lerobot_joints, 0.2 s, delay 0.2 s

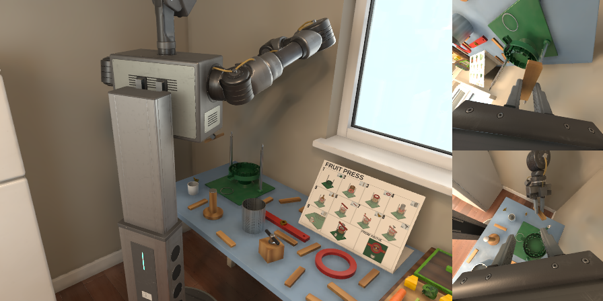R joints 119 34 -119 118 -33 17 -105, 473 -86 1241, 0 56 -83, 96 24 16, 52. L joints 82 33 -124 98 -6 2 87, 533 73 1010, 17 -73 -67, 90 38 -19, 23. Torso joints 921. Base. Camera -985 -715 1667, 83 39 -40, 43 -90 1
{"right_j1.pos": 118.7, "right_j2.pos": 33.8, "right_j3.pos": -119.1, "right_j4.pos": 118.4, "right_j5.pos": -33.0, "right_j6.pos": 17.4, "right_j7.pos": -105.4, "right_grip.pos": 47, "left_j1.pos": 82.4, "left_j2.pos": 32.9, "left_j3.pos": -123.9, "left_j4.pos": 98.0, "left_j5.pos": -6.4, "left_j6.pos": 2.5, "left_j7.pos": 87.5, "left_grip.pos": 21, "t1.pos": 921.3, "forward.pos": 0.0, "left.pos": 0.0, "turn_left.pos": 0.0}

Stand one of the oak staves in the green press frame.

{"right_j1.pos": 108.2, "right_j2.pos": 34.9, "right_j3.pos": -118.3, "right_j4.pos": 113.1, "right_j5.pos": -26.3, "right_j6.pos": 14.6, "right_j7.pos": -96.3, "right_grip.pos": 43, "left_j1.pos": 83.8, "left_j2.pos": 34.6, "left_j3.pos": -120.8, "left_j4.pos": 102.0, "left_j5.pos": 4.5, "left_j6.pos": 15.9, "left_j7.pos": 72.1, "left_grip.pos": 0, "t1.pos": 920.3, "forward.pos": 0.1, "left.pos": 0.0, "turn_left.pos": 0.0}
